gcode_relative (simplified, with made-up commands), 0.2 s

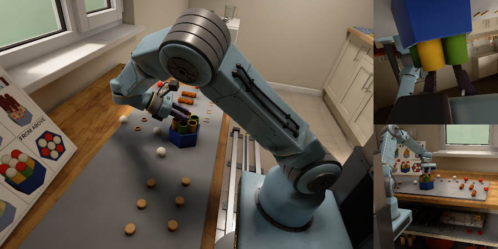R 404 -108 112, -87 -24 -43, 26 -97 1, 30. Base. Camera 291 450 495, 15 -80 -59, -97 -24 8

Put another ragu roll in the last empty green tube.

G4 P0
